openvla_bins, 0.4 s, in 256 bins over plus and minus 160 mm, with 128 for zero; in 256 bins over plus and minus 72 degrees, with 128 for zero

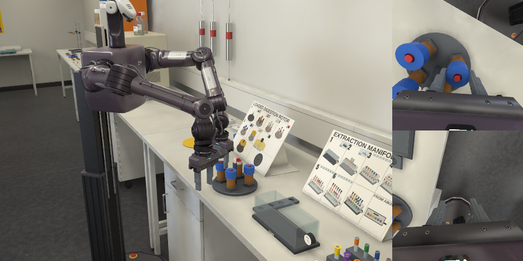R 29 196 1416, 2 95 32, -66 25 -70, 53. L 113 153 1757, 2 95 33, -70 -22 68, 46. Base. Camera 810, -2 -95 -32

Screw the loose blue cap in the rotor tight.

128 128 128 128 128 128 122 128 128 128 128 128 128 139 128 128 128
